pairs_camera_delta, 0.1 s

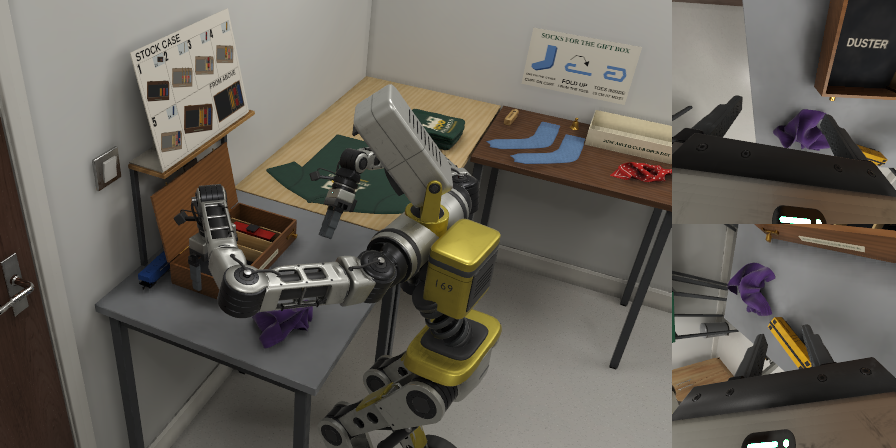R -26 24 1882, -36 93 -4, -26 -6 96, 50. L -291 117 1684, -6 83 55, 57 -43 71, 110. Base. Camera 1199, 6 -83 -55

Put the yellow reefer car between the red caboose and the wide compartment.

R: position x=+5 y=+21 z=-24 rotation rx=+7.8 ry=-9.5 rz=-4.0 | L: position x=+0 y=+0 z=+0 rotation rx=+0.1 ry=+0.0 rz=+0.0 | base forward=+0 left=+0 turn_left=+0.0
